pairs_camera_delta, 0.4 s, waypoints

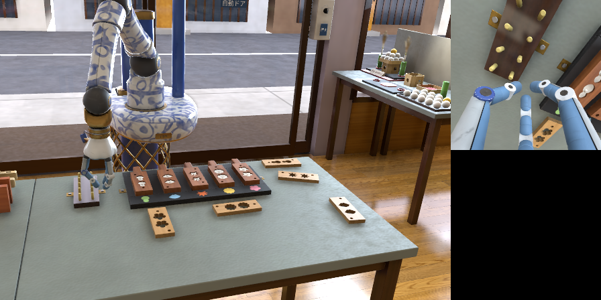R -362 97 1310, -5 92 38, 96 -6 26, 16, tips 0 -16 146, 14 8 147, -14 8 146. Base. Camera 664, 5 -93 -37

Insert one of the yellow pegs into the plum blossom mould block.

position x=-23 y=+3 z=-11 rotation rx=+0.2 ry=-2.2 rz=-0.9 grip=+1 thumb thumb_x=+0 thumb_y=+0 thumb_z=+0 index index_x=+0 index_y=+0 index_z=+0 middle middle_x=+0 middle_y=+0 middle_z=+0
